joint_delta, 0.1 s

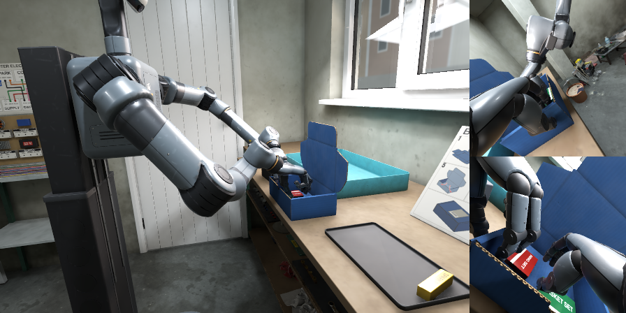R joints 37 24 -68 93 -7 -67 77, 579 45 841, 25 2 -97, 96 12 25, 35, tips 17 20 124, 26 71 125, 6 71 124, -13 40 67. L joints 62 65 -99 81 -9 47 63, 529 142 860, -1 -34 -94, -2 94 -34, 21, tips 17 -28 124, 25 -66 125, 6 -65 124, -13 -40 66. Torso joints 678. Base. Camera 274 -785 1192, 10 97 -23, 99 -12 -6

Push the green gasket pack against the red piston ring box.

R492492493480477512518495t500503499i500499500m500499500r500500499 L500500500500500500500499t500500500i500500500m500499501r500500500 B500500500
